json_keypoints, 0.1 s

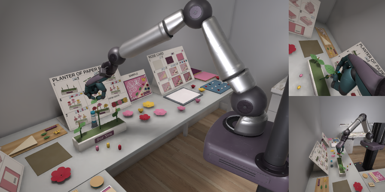R 657 192 215, 0 0 -100, 90 44 0, 5, tips 18 30 107, 19 56 109, 7 44 67, -10 41 59, -21 41 53. Base. Camera -45 721 645, 56 -71 -44, -79 -61 -2
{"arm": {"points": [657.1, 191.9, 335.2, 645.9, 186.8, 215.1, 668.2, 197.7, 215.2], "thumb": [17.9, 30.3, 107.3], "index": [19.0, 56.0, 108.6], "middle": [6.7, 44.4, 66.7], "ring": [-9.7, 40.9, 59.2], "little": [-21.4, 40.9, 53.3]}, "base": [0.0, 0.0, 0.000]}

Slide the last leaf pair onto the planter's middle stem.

{"arm": {"points": [658.9, 189.6, 332.0, 650.1, 186.5, 212.0, 668.0, 195.4, 212.1], "thumb": [17.4, 31.5, 105.4], "index": [19.7, 51.5, 106.2], "middle": [6.7, 43.9, 67.1], "ring": [-9.9, 40.6, 59.8], "little": [-21.0, 40.6, 53.8]}}
